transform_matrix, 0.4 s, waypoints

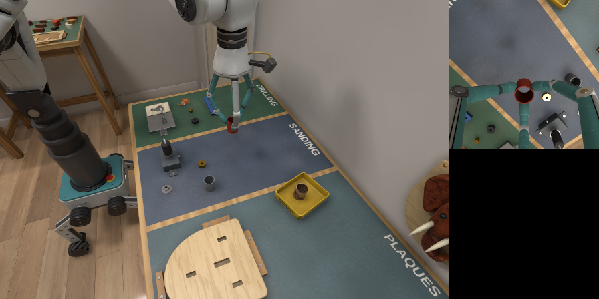R 596 -458 142, 1 0 -100, -95 -32 -1, 25, tips 0 -19 199, 17 10 199, -16 9 199. Base. Camera 431 -893 534, 21 65 -73, 94 -33 -2
matrix: 0.321 -0.947 0.007 0.596 -0.947 -0.321 -0.001 -0.458 0.003 -0.006 -1.000 0.142; gripper: 0.025; thumb: 0.000 -0.019 0.199; index: 0.017 0.010 0.199; middle: -0.016 0.009 0.199
base: 0.000 0.000 0.000

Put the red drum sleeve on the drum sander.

matrix: 0.600 -0.800 -0.001 0.432 -0.800 -0.600 0.000 -0.416 0.000 0.001 -1.000 0.153; gripper: 0.010; thumb: 0.000 -0.013 0.197; index: 0.008 0.005 0.196; middle: -0.006 0.003 0.196
